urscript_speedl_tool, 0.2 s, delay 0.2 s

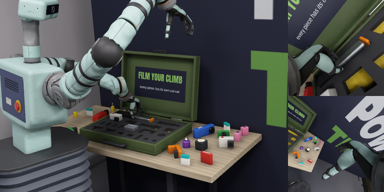R 101 255 1558, 0 100 0, 80 0 61, 81, tips 13 -10 103, 18 89 104, 3 90 105. L -87 724 2095, 0 100 0, -59 0 -81, 23, tips 12 -21 104, 17 -57 105, 3 -57 105. Base. Camera 780, -2 29 96, 100 6 0

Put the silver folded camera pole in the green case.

speedl(in_tool([0.000, 0.000, 0.000, 0.00, 0.00, 0.00]), a=5) # right
rq_move(0) # right
set_thumb([0.000, 0.000, 0.000]) # right
set_index([0.000, 0.000, 0.000]) # right
set_middle([0.000, 0.000, 0.000]) # right
speedl(in_tool([0.000, 0.000, 0.000, 0.00, 0.00, 0.00]), a=5) # left
rq_move(173) # left
set_thumb([0.000, 0.036, 0.005]) # left
set_index([0.001, -0.030, 0.005]) # left
set_middle([0.000, -0.015, 0.000]) # left
set_base([0.000, 0.000, 0.00])
